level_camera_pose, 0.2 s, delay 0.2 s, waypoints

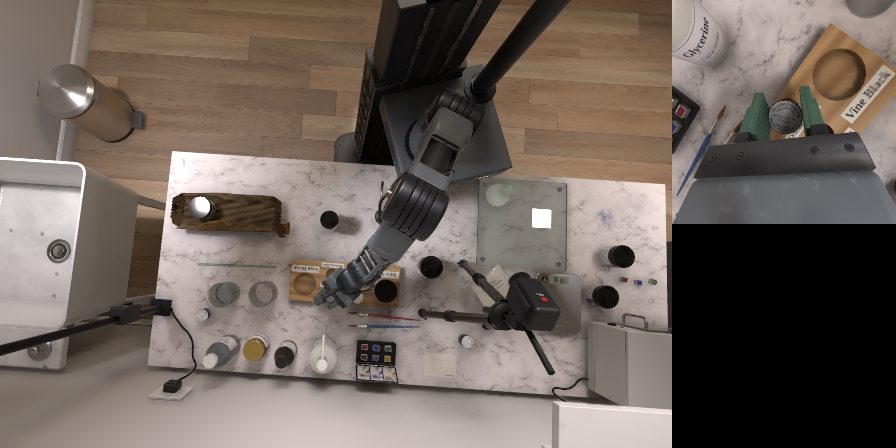R -25 1110 -110, -50 75 -43, -65 0 76, 37. Base. Camera 1175, 0 100 10, 100 0 0
R494778223450575457435500576037 B500500500

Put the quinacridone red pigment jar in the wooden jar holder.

R494779222449575458436500577026
